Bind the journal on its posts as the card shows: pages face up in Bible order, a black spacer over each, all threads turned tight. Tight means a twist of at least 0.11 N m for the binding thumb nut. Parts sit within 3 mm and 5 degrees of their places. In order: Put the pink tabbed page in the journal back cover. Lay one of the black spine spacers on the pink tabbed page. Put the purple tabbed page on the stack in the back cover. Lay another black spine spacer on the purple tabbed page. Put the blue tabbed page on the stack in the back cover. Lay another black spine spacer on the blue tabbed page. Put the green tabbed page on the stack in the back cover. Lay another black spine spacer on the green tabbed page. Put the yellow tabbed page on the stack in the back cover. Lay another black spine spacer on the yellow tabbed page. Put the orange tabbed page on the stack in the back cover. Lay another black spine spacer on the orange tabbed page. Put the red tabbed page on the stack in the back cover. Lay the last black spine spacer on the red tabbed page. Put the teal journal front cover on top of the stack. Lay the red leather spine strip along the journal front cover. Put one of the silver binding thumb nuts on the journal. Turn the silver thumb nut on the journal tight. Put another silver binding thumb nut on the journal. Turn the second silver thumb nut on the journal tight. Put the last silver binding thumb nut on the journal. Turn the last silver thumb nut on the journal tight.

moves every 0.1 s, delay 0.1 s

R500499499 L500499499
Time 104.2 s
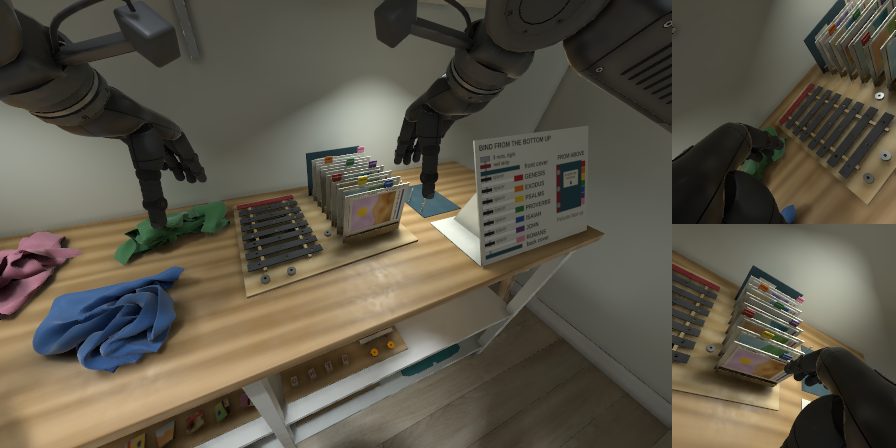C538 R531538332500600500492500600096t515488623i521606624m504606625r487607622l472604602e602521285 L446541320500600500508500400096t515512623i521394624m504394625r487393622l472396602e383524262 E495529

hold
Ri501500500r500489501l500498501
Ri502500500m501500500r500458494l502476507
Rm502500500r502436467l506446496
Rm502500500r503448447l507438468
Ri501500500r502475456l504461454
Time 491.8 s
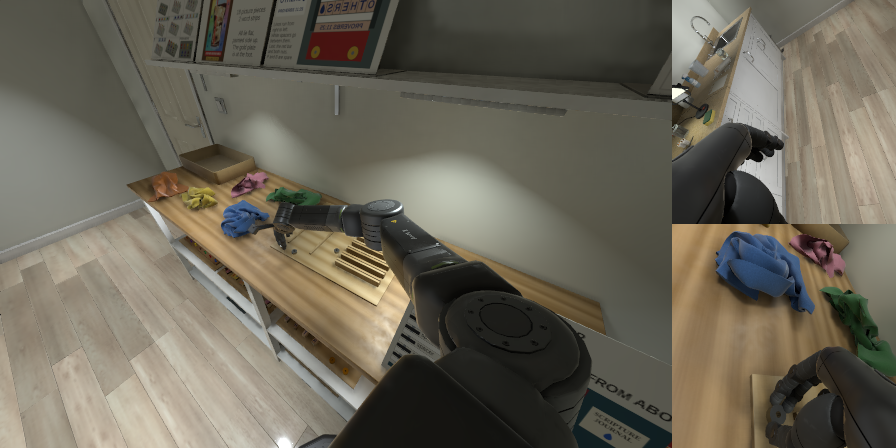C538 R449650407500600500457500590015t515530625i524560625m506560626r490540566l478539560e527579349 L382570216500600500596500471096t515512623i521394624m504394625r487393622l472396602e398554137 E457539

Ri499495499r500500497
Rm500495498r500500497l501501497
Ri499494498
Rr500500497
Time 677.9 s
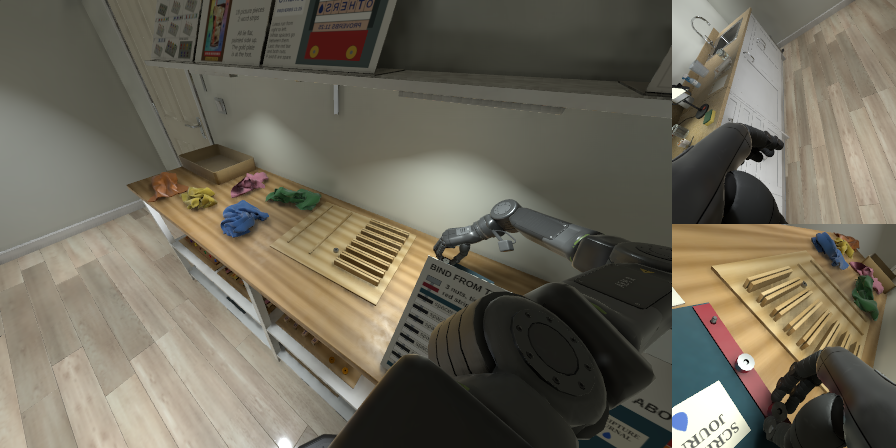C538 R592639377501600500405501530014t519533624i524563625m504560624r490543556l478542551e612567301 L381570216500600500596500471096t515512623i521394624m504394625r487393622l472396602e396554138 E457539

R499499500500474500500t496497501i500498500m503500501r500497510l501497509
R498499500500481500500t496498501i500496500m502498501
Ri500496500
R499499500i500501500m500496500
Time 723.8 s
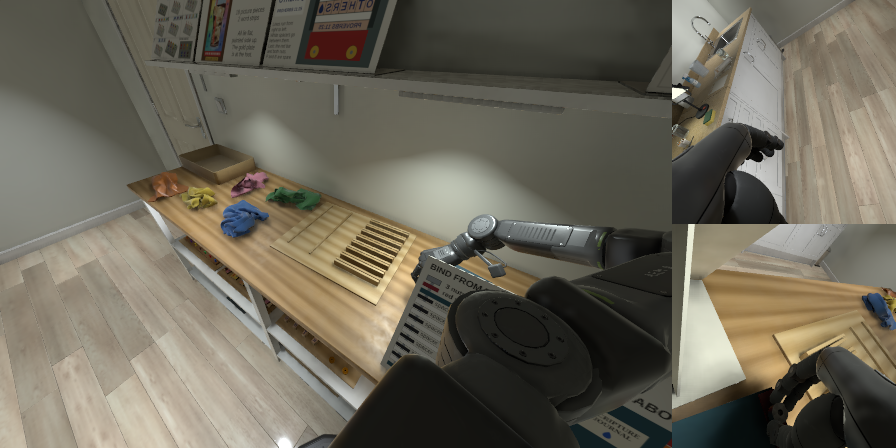C538 R568639352500600500400500503015t514531624i524561626m507562625r490543555l478542551e615553294 L381570216500600500596500471096t515512623i521394624m504394625r487393622l472396602e396554138 E457539

R499500501500462500500t501498500i500503500m500502500
R499500502500456500500t500496500i500504500m500504500
R499499501500455500500t500498500
R498499501500455500500i500504500m500502500r500499502l500499501
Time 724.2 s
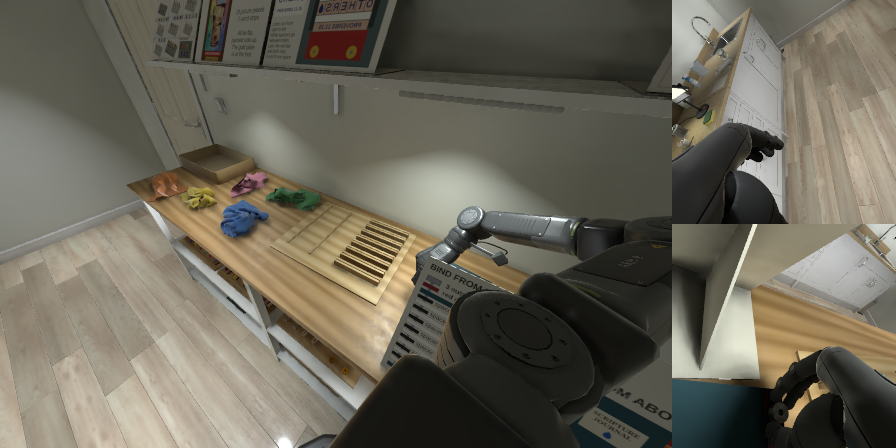C538 R568639352500600500408500460020t515529624i525564626m507564625r490543555l478542551e612555303 L381569216500600500596500471096t515512623i521394624m504394625r487393622l472396602e396554138 E457539

R498499501500454499500r500498504l500498504
R498499501500454499500t500499500i499501500r500496505l501497504
R499499501500455499500r500498506l501499505
R498499501500456500500t500502501i499496500m500498501r500499507l501499506
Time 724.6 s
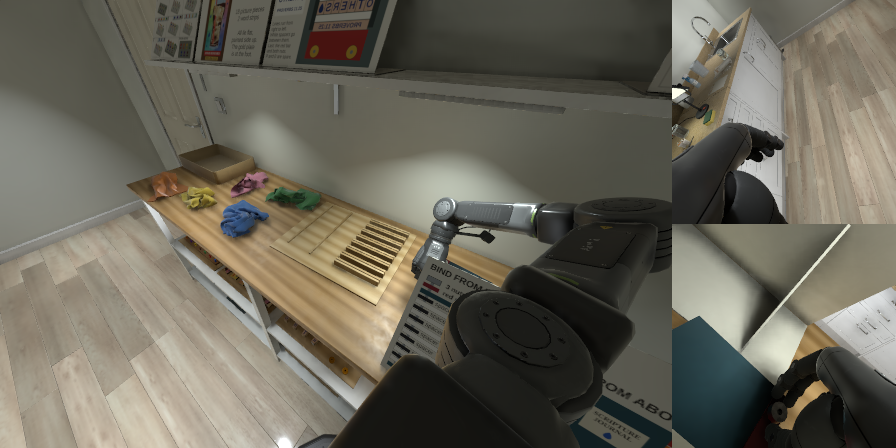C538 R567639352500600500451500413024t515528624i524567626m507566625r490541559l478540554e605556316 L381569216500600500596500471096t515512623i521394624m504394625r487393622l472396602e397554137 E457539

R498500500499460499500t500504501i500494500m500496501
R498500500499467499500i500494500
R498499500500480499500t500506500i500494500m500494500
R499499501500495500500t500503499i500498499m500499499
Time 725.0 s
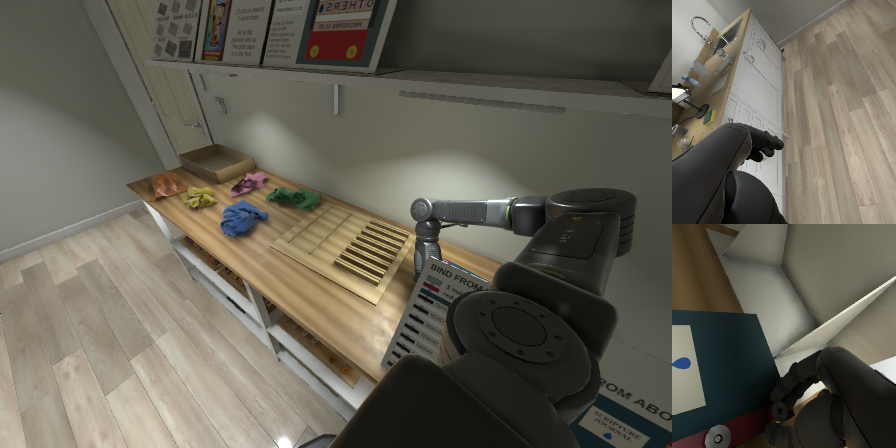C538 R567639352500600500508500400017t515531625i524562626m507563626r490540566l479539560e600557323 L381570216500600500596500471096t515512623i521394624m504394625r487393622l472396602e397554137 E457539

R499499501500513500500t501507497i499496498m500498498r500500498l500500498
R499500501500527500500t501507497m500498498r500500497
R500499500500542500500t501508498i499495499l501500497e513500483
R500499500500553500500r500500497l501501497
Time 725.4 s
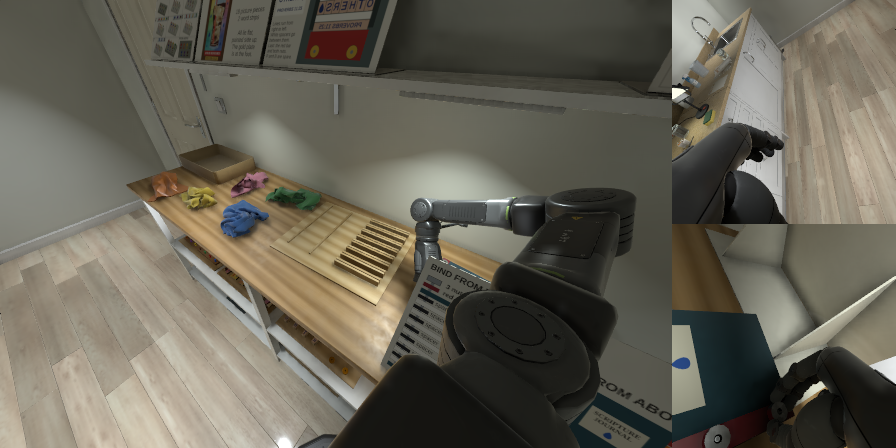C538 R567639352500600500493500400014t514533624i524562625m507561624r490540564l479539558e601556322 L381569216500600500596500471096t515512623i521394624m504394625r487393622l472396602e397554137 E457539

R500499499500559500500t502508498m499497499r500500497e522498467
R500499499500560500500t503509497i499495498l500500498
R500499499500560500500t503511497i499494498m499496499r500500497l500500498
R500499499500559500500m500496499l500500498e521494453
